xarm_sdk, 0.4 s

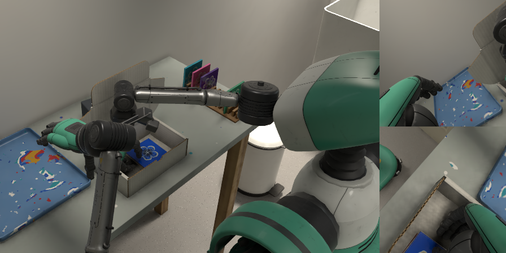R 562 11 884, 0 -56 -83, 0 83 -56, 19, tips 15 30 124, 21 64 125, 4 63 125, -12 64 121, -28 64 109. L 525 224 1067, 27 0 -96, -96 0 -27, 96, tips 15 12 123, 21 -106 124, 4 -106 125, -13 -107 122, -28 -104 102. Base. Camera -78 607 1732, 47 -61 -63, -74 -66 8
right.set_servo_cartesian([562.4, 10.9, 883.9, -146.2, 0.1, -179.8])
right.set_gripper_position(164)
right.move_thumb(14.8, 30.0, 124.2)
right.move_index(20.6, 63.5, 124.8)
right.move_middle(4.4, 63.5, 124.9)
right.move_ring(-12.0, 64.4, 121.4)
right.move_little(-27.6, 64.2, 109.2)
left.set_servo_cartesian([524.9, 223.7, 1066.8, -164.6, 0.0, -89.9])
left.set_gripper_position(850)
left.move_thumb(15.0, 12.0, 123.1)
left.move_index(21.1, -105.7, 124.2)
left.move_middle(4.0, -106.2, 125.3)
left.move_ring(-12.6, -106.9, 121.5)
left.move_little(-28.1, -104.4, 102.2)
base.move(0.0, 0.0, 0.0)

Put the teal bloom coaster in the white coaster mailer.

right.set_servo_cartesian([554.3, -20.0, 946.7, -150.9, 4.0, -191.9])
right.set_gripper_position(139)
right.move_thumb(14.9, 31.0, 124.7)
right.move_index(20.8, 62.4, 125.9)
right.move_middle(4.1, 62.0, 125.5)
right.move_ring(-12.4, 63.5, 121.4)
right.move_little(-27.6, 64.4, 109.2)
left.set_servo_cartesian([524.7, 223.8, 1066.9, -164.6, 0.0, -89.9])
base.move(0.0, 0.1, 0.0)
